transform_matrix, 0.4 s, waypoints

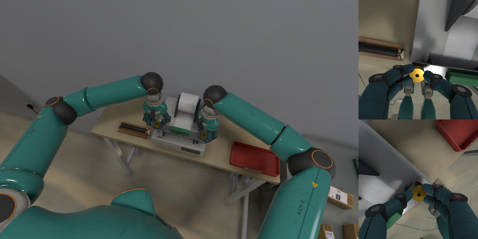R 495 -110 919, 0 -1 -100, -70 -71 1, 16, tips 0 -17 145, 12 15 146, -12 16 146. L 491 90 918, 1 -1 -100, 13 -99 1, 16, tips 0 17 144, 12 -15 146, -12 -16 147. Base. Camera 107 -89 1586, 54 12 -84, 27 -96 4
right matrix: 0.714 -0.700 -0.002 0.495 -0.700 -0.714 -0.006 -0.110 0.003 0.005 -1.000 0.919; gripper: 0.016; thumb: 0.000 -0.017 0.145; index: 0.012 0.015 0.146; middle: -0.012 0.016 0.146
left matrix: 0.991 0.132 0.012 0.491 0.132 -0.991 -0.012 0.090 0.010 0.014 -1.000 0.918; gripper: 0.016; thumb: 0.000 0.017 0.144; index: 0.012 -0.015 0.146; middle: -0.012 -0.016 0.147
base: 0.000 0.000 0.000

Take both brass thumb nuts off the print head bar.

right matrix: 0.713 -0.701 -0.005 0.496 -0.701 -0.713 -0.005 -0.110 0.000 0.007 -1.000 0.922; gripper: 0.000; thumb: 0.000 0.008 0.132; index: 0.012 -0.004 0.137; middle: -0.012 -0.005 0.137
left matrix: 0.992 0.129 0.012 0.491 0.129 -0.992 -0.011 0.090 0.010 0.013 -1.000 0.921; gripper: 0.001; thumb: 0.000 -0.005 0.133; index: 0.012 0.004 0.138; middle: -0.012 0.005 0.138
